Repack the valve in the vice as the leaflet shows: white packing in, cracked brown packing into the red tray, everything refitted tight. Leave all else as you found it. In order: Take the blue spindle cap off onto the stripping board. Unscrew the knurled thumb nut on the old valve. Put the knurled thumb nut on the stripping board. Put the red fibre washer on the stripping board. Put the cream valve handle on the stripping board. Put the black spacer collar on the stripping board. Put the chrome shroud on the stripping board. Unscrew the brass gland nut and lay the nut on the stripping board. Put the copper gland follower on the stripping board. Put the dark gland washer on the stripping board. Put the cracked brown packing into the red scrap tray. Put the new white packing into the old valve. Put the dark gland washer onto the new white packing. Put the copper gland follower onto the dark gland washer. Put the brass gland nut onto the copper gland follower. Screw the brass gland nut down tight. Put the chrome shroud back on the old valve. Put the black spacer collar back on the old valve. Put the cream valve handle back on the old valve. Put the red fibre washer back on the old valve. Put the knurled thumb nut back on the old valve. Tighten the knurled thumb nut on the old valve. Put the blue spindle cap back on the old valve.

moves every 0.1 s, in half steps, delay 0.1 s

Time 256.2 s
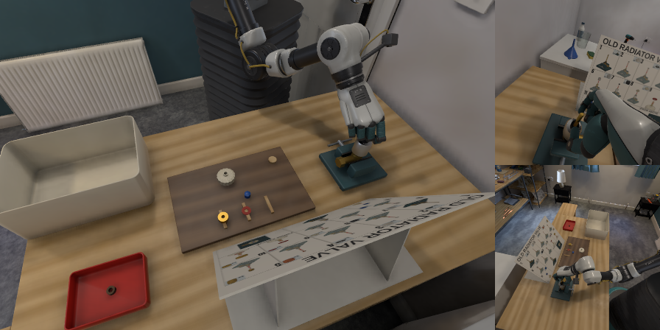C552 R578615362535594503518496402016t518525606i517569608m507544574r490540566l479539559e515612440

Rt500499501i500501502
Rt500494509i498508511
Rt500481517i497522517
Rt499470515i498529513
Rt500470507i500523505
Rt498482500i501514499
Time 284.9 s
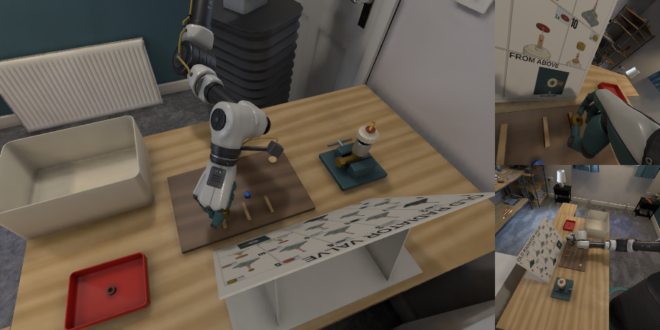C552 R491638322499600497466497406009t518529607i518564608m507543565r490541557l478541552e467601421

R588452547500482500500
R600454550500480500500m500501499r499502499
R600452550500480500500
R600452552500480500500
R598454551500478500500
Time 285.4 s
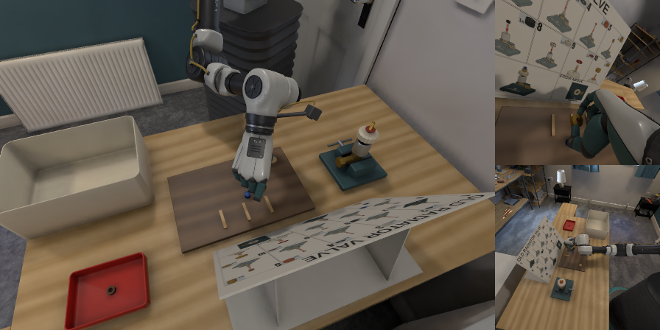C552 R513627333499600496481496402010t518529607i518564608m507545563r490543556l478541551e475605423

R600454550502478500500
R600454550502480500500
R598454553500480500500
R598454553500480500500
R598454551500480500500
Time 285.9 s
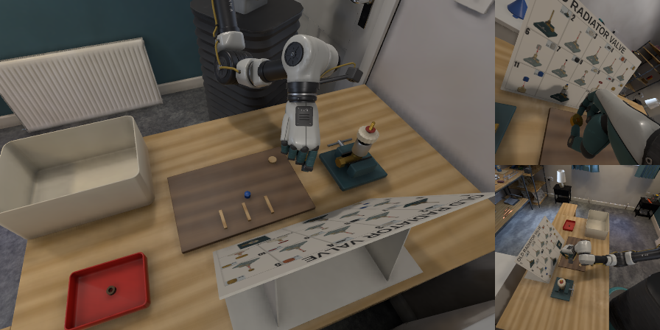C552 R538617345500600496498496400010t518529607i518564608m507545563r490543556l478541551e495609427

R600454550500480500500
R598456551500478500500
R594456549500480498500
R580462543500484498500
R565470536500486500500
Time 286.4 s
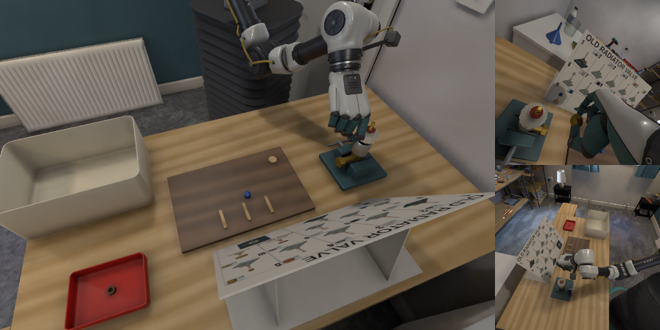C552 R562607356501600496515496401010t518529607i518564608m507545563r490543556l478541551e517606434

R547482526500490500500
R531492517
R514498509
R504498506
hold
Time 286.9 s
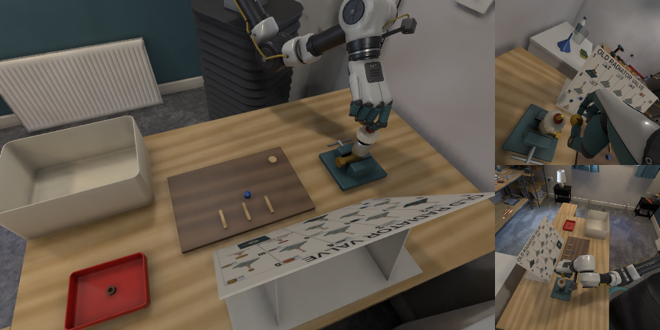C552 R571604360501600496521496402010t518529607i518564608m507545563r490543556l478541551e526603438

hold
R500496502
R502496502
R510496506
R520496509
R528498511
R528498509
R522500507
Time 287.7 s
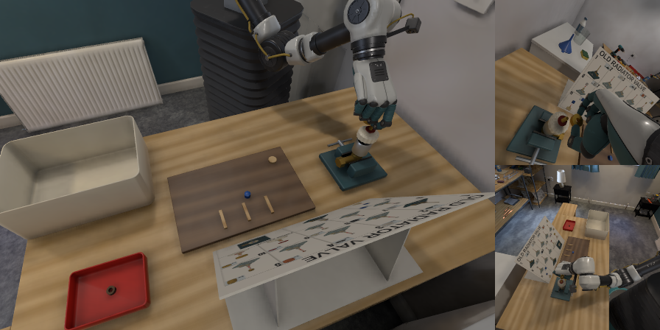C552 R574604361501600496521496402010t518529607i518564608m507545563r490543556l478541551e529602439

R514498505
R506500504
hold
R500502502
R500502502
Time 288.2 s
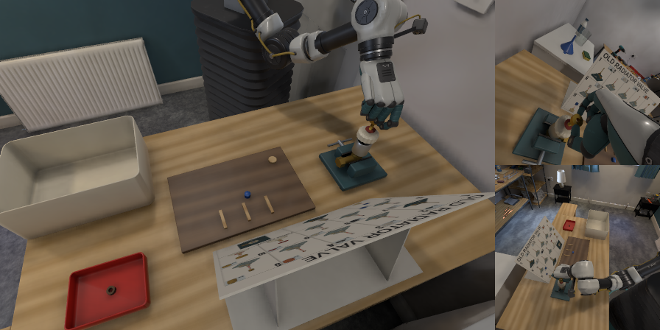C552 R577605362501600496520496402010t518529607i518564608m507545563r490543556l478541551e531601440

R498504502
R498504502
R498508504
R500514504
R500520504
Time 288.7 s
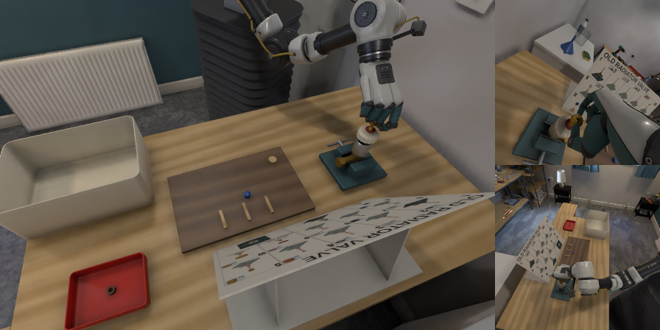C552 R577606362501600496520496402010t518529606i518564608m507545563r490543556l478541551e530602441

R500526504502502502500
R500526502502514502500
R500522502502528502500t501505499
R500502502500546500500
R500492504498556500500
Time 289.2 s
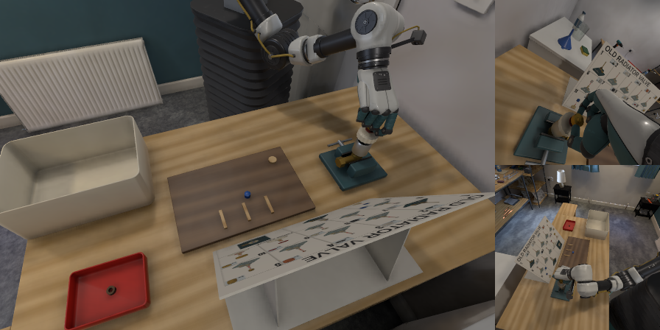C552 R577611362500600497512497401010t518529606i518563608m507545563r490543556l478541551e531603442

R500494504498562500500
R500494504500562500500
R500494504500560500500
R500494504500552500500
R500494504498532500500
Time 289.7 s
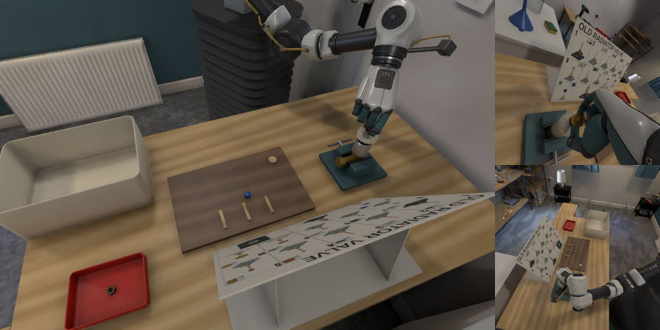C552 R577611362499600497463497407010t518529607i518563608m507545563r490543556l478541551e538596442

R500494502500514500500
hold
hold
hold
hold
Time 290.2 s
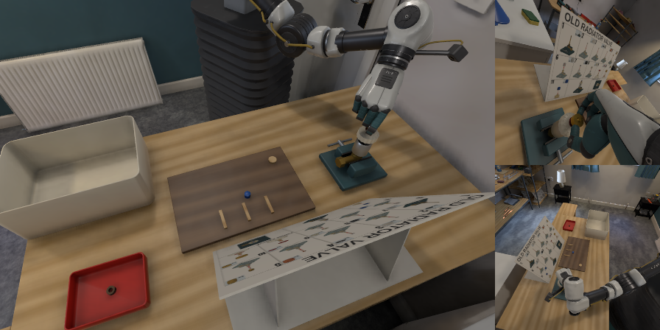C552 R577610362498600497450497414010t518529607i518563608m507545563r490543556l478541551e540592441

R500496502500502500500t500505498i501494497
R500496504500504500500t500502499i500498499
Rt500499500i500501500
Rt500496500i500503500
Rt500494501i500504500
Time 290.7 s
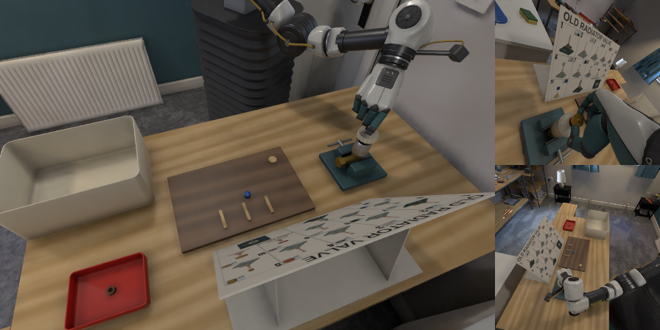C552 R577610363498600497448497414011t518529607i518564608m507545563r490543556l478541551e541592441

R504498502500496500500t499494500i499506499m500499505r500498504l500499504
R524498511500492500500t499499499i499504499m500498507l500499503
R541498519500492500500t499501499i499501500m500498507r500498507l501498505
R527498515498492500500m500500506r500500504l501500503
R494498506500492500500m500500505r500500504l500500503
